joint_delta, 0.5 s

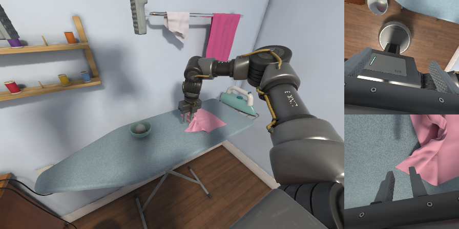R joints 116 43 -121 89 -73 15 -43, 578 -390 956, 8 0 -100, -4 -100 0, 29. L joints 162 -4 -124 68 57 105 -69, 314 -40 1390, 0 0 -100, 0 -100 0, 110. Torso joints 678. Camera 126 -43 1390, 71 -39 -58, -48 -88 0

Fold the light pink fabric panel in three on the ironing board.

R428486511498521468605500 L501500500501500500500500
